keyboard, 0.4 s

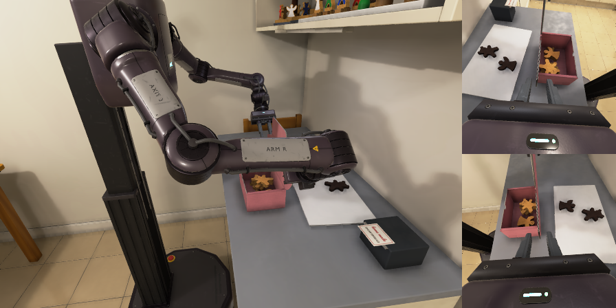R 174 426 634, -8 67 74, 99 0 11, 30. L 135 428 991, 8 67 -74, -99 0 -11, 30. Base. Camera 607, -3 46 89, 100 6 0

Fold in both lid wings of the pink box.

R> a3 f21 w24 x10 L> d1 f19 s20 x10
